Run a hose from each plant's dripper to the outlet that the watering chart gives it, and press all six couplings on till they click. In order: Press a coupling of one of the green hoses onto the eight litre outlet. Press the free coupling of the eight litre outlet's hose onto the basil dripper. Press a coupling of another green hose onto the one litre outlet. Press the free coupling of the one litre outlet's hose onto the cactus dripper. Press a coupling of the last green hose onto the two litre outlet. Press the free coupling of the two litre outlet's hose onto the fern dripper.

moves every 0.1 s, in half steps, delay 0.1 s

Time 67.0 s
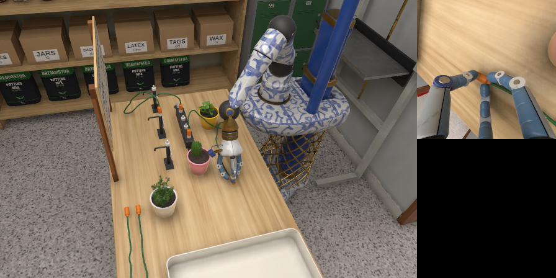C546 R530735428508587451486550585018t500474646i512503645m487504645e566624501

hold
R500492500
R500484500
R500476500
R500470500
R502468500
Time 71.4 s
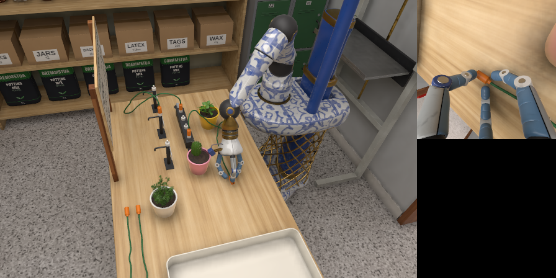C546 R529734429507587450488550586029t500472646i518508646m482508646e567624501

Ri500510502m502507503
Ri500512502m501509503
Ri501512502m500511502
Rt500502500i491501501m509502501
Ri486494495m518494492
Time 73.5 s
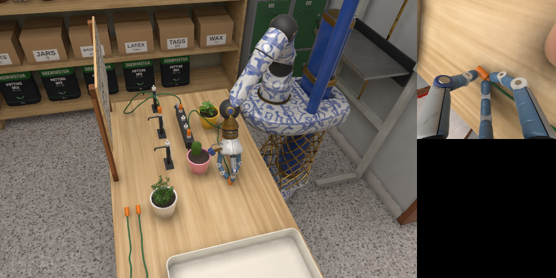C546 R529734429507587451487550586015t500474646i514508647m496501643e567623501

R500468500i486495495m514496491
R500468500m514495491
R500474500
R500486500i488496496m513499492
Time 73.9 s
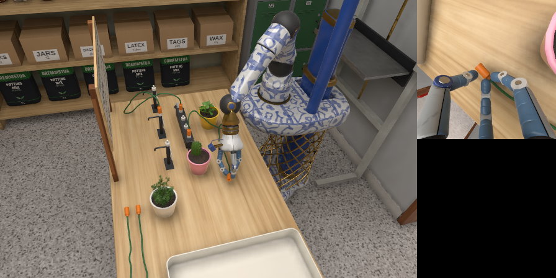C546 R529728429507587451487550586014t500474646i514509648m498498641e569621503

Ri491495497m510503495
Ri492495497m507501496
hold
hold
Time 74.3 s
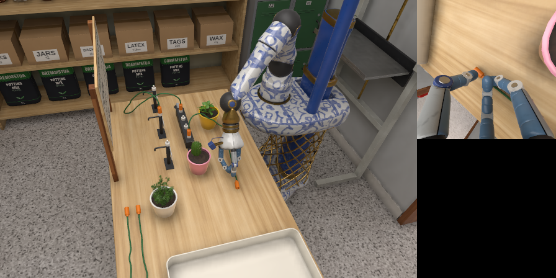C546 R529726428507587451488550586015t500474646i505507646m510496634e570620504

hold
hold
hold
hold
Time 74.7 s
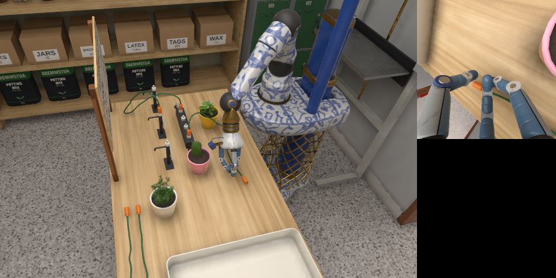C546 R529726428507587451487550586015t500474646i502506645m512495632e570620504

hold
hold
hold
hold
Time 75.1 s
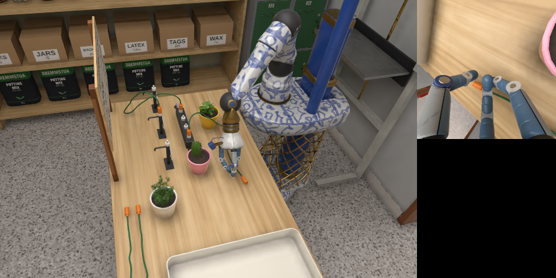C546 R529726428507587451487550586015t500474646i502506645m512495632e570620504

hold
hold
hold
Rt500498500i510503502m495503503
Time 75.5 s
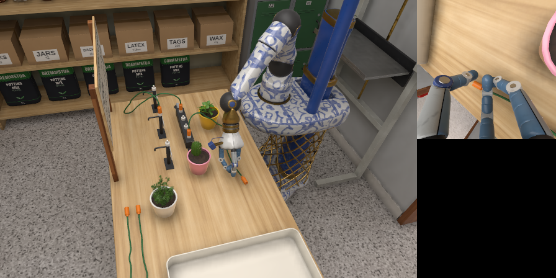C546 R529726428507587451487550586015t500474646i502506645m512495632e570620504

Ri511502501m486507510
Ri511502501m486506509
Ri510503501m486507508
Rm487507505
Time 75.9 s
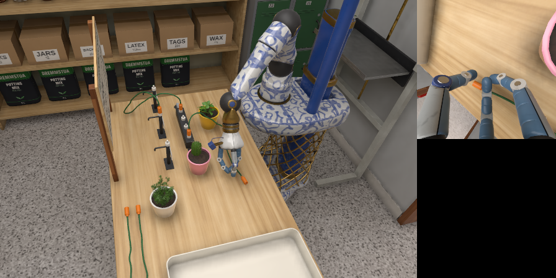C546 R529726428507587451487550586015t500472646i512509646m503499639e570620504

Rm487507505
Rm487507504
Ri501500500m490506503
hold
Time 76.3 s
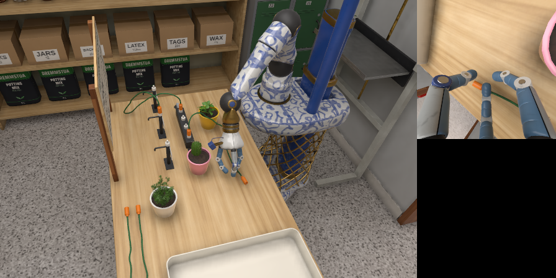C546 R529726428507587451487550586026t500472646i518511647m488507645e570620504

hold
hold
R507498507496494499500
R512498512491488496500
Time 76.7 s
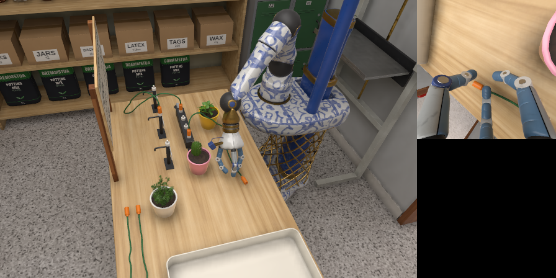C546 R529726428507587451487550586030t500472646i518511647m482510646e570620504

R515496519485482493500
R517496519481478492500
R519496520479476494500
R519496520479476494500
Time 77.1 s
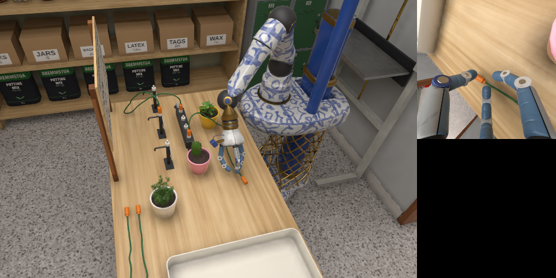C546 R533726432516581444480558579031t500472646i518511647m482510646e565619508

R515496517481480494500
R512498514485486495500
R512498510491492496500
R509498508494496499500
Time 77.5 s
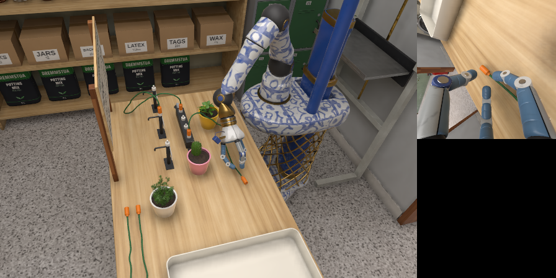C546 R536725435527572437472569567031t500472646i518511647m482510646e561619511

hold
R502500502
hold
hold
hold
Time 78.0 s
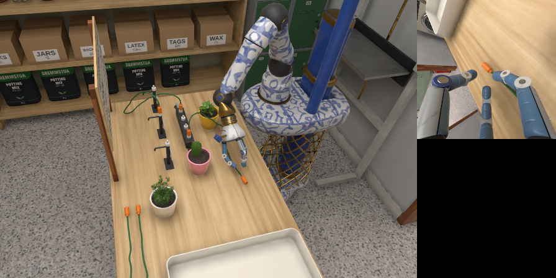C546 R537725436529571435471571564031t500472646i518511647m482510646e560619512

R504508489
R510516480
R513524474
R511530474
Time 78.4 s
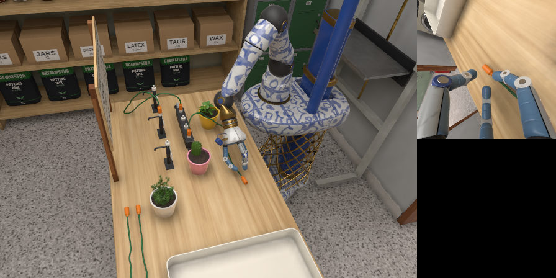C546 R539727433529571436471571564031t500472646i518511647m482510646e560620510

R508530479500502500500
R507528485
R505522493
R501516494
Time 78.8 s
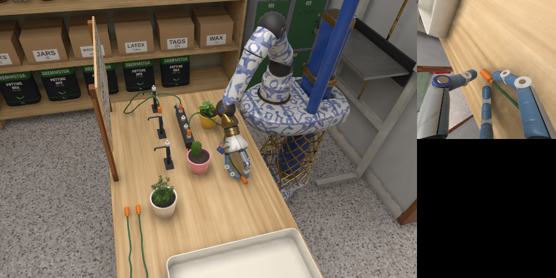C546 R541733429529571435471571565031t500472646i518511647m482510646e558624505

R500508498
hold
Ri501503501m499502501
Ri502505501m498504501
Rt500509500i492498501m509497501
Ri485494495m514494496
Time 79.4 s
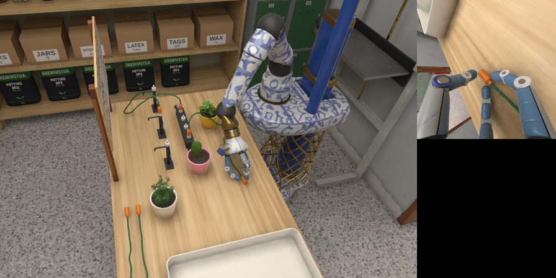C546 R541734429529571435471571564029t500472646i518509646m482509646e557625504

Ri486494495
Ri490495495
Ri493498497
Rm507499497
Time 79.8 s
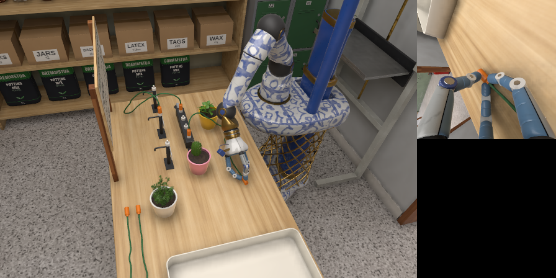C546 R541735429529571435471571565012t500481646i510505645m490504645e557625504

hold
Ri493500497
hold
hold
